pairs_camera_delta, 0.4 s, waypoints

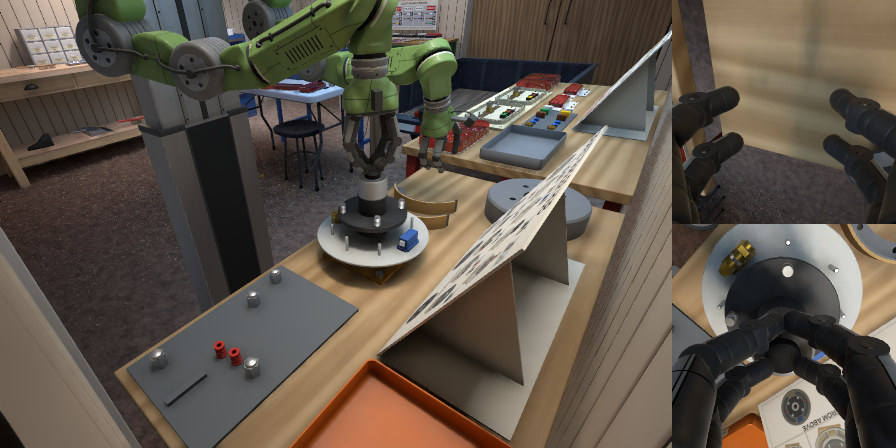R 65 -117 672, 6 86 51, 98 -14 13, 0, tips 18 -6 147, 18 7 148, -18 14 147, -18 -16 146. L 273 -173 934, 27 65 71, -59 69 -41, 60, tips 19 38 146, 18 -38 146, -18 -38 146, -18 38 147. Base. Camera 450, -5 -85 -53

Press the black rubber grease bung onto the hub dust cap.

R: position x=-6 y=-2 z=-8 rotation rx=+0.9 ry=-2.1 rz=-0.2 grip=+25 thumb thumb_x=+0 thumb_y=-15 thumb_z=-1 index index_x=+0 index_y=+14 index_z=-1 middle middle_x=+0 middle_y=+9 middle_z=-1 ring ring_x=+0 ring_y=-6 ring_z=+0 | L: position x=-26 y=+20 z=-26 rotation rx=+0.1 ry=+0.0 rz=+0.0 grip=-25 thumb thumb_x=+0 thumb_y=-14 thumb_z=+0 index index_x=+0 index_y=+13 index_z=+0 middle middle_x=+0 middle_y=+14 middle_z=+0 ring ring_x=+0 ring_y=-14 ring_z=+0 | base forward=+0 left=+0 turn_left=+0.0
